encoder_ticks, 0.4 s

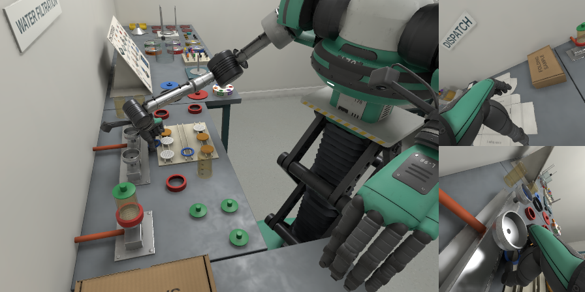R joints 38 33 -33 61 16 -113 113, 445 -424 3, -22 8 -97, -39 -92 1, 25, tips 16 19 107, 17 74 108, 6 45 63, -10 43 56, -22 42 51. L joints 102 82 -93 130 66 -69 52, 440 270 287, 1 0 -100, -100 0 -1, 96, tips 15 12 123, 21 -106 124, 4 -106 125, -13 -107 122, -28 -104 102. Torso joints 326. Camera 714 330 585, -48 -64 -60, -82 57 3
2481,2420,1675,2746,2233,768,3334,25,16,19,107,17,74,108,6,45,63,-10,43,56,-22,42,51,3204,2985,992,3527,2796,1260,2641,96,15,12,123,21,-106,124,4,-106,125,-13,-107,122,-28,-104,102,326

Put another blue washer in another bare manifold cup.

2480,2424,1677,2756,2234,759,3332,10,16,23,106,17,70,107,6,45,64,-11,43,56,-22,41,52,3204,2986,992,3528,2796,1260,2641,96,15,12,123,21,-106,124,4,-106,125,-13,-107,122,-28,-104,102,326
